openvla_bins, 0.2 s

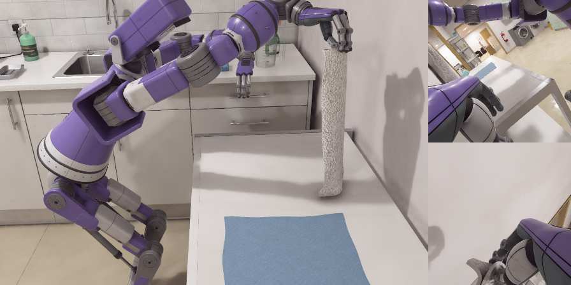R 330 -240 1088, 39 91 -11, 55 -33 -77, 1, tips 7 34 124, 25 48 125, 3 52 127, -13 50 123. L 108 -193 1716, 0 98 21, 13 -21 97, 45, tips 15 -17 124, 21 -77 125, 4 -77 125, -12 -77 122. Camera 712, -3 -89 -45

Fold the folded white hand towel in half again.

128 128 128 128 128 128 0 128 128 128 128 128 128 128 128 128 128 128 128 128 128 128 128 128 128 120 128 128 128 128 128 128 128 128 128 128 128 128
